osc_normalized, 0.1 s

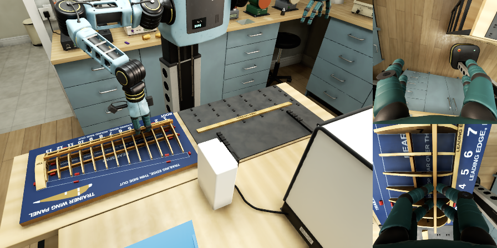R 331 -441 923, 0 0 -100, -98 19 0, 0, tips 18 -8 131, 19 9 131, -19 9 131, -19 -8 131. L 303 505 1111, 0 0 -100, 0 -100 0, 112, tips 19 66 131, 19 -66 131, -19 -66 131, -19 66 131. Base. Camera 946 -637 1482, -64 40 -66, 55 83 -3

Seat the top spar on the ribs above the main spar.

[0.001, 0.000, -0.016, 0.000, 0.000, 0.000, 1.00, 0.000, 0.000, 0.000, 0.000, 0.000, 0.000, 0.000, 0.000, 0.000, 0.000, 0.000, 0.000, 0.000, 0.000, 0.000, 0.000, 0.000, 0.000, -1.00, 0.000, 0.000, 0.000, 0.000, 0.000, 0.000, 0.000, 0.000, 0.000, 0.000, 0.000, 0.000, 0.000, 0.000, 0.000]
